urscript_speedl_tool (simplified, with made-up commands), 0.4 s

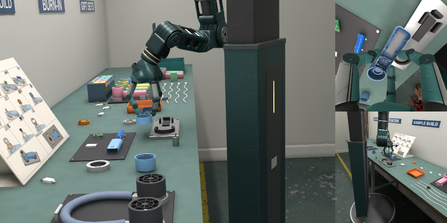R -75 300 1390, -1 100 0, 100 1 -5, 39, tips 0 -32 152, 22 13 151, -22 13 151. Base. Camera 379, -1 21 98, 100 5 0

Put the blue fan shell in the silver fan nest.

speedl(in_tool([0.121, 0.120, 0.029, -0.01, -0.01, -0.04]), a=5)
rq_move(213)
set_thumb([0.000, 0.000, 0.000])
set_index([0.000, 0.000, 0.000])
set_middle([0.000, 0.000, 0.000])
set_base([0.000, 0.000, 0.000])
